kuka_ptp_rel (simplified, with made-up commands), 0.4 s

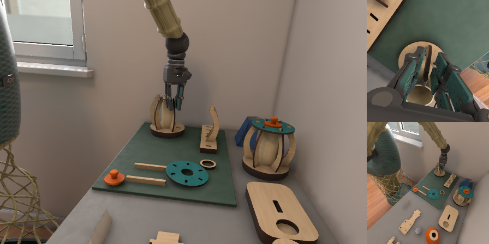R joints 136 -13 34 94 -21 -44 124, 681 184 153, -1 0 -100, -96 -27 0, 22. Torso joints 601. Camera 623 -708 389, 11 94 -32, 99 -9 7

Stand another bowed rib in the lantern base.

PTP_REL {A1 2.33, A2 2.35, A3 2.16, A4 -1.09, A5 -0.41, A6 -4.63, A7 -2.01}
